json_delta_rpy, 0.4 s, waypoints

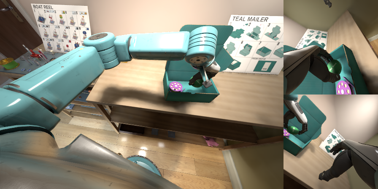R 501 -330 1000, 33 8 -94, 91 23 34, 81, tips 15 -1 124, 21 94 125, 4 95 125. L 566 -84 919, 19 7 -98, -68 73 -8, 51, tips 15 -11 125, 22 -78 125, 4 -78 125. Base. Camera 188 30 1230, 53 23 -81, 40 -92 0

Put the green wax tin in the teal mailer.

{"right": {"position": {"x": 0.1, "y": -0.3, "z": -0.4}, "thumb": {"thumb_x": 0.1, "thumb_y": 0.0, "thumb_z": 0.0}, "index": {"index_x": 0.1, "index_y": -0.3, "index_z": 0.1}, "middle": {"middle_x": 0.0, "middle_y": 0.2, "middle_z": 0.0}}, "left": {"position": {"x": 0.0, "y": -1.7, "z": -44.9}, "rotation": {"roll": -1.9, "pitch": 5.6, "yaw": -0.1}, "grip": 0.38, "thumb": {"thumb_x": 0.5, "thumb_y": -14.1, "thumb_z": -1.1}, "index": {"index_x": -0.4, "index_y": 9.2, "index_z": -1.1}, "middle": {"middle_x": 0.1, "middle_y": 5.3, "middle_z": -1.0}}, "base": {"forward": -0.1, "left": -0.1, "turn_left": 0.0}}
